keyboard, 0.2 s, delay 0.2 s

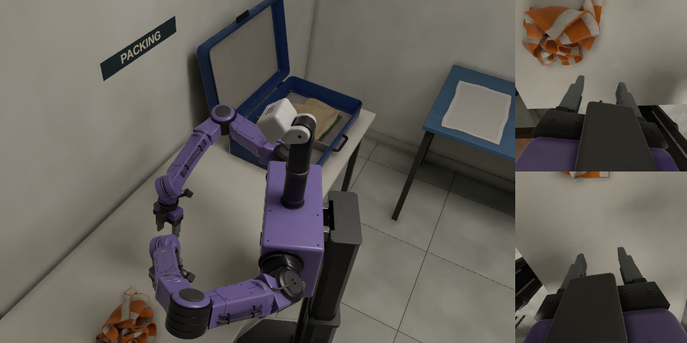R -247 1337 1031, -7 99 -12, -83 0 55, 60. L -221 1322 813, -7 99 8, 66 -1 75, 60. Base. Camera 1535, 4 70 71, 100 -5 0

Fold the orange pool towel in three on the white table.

R> a13 f10 s20 e6 L> a19 f7 s17 q5
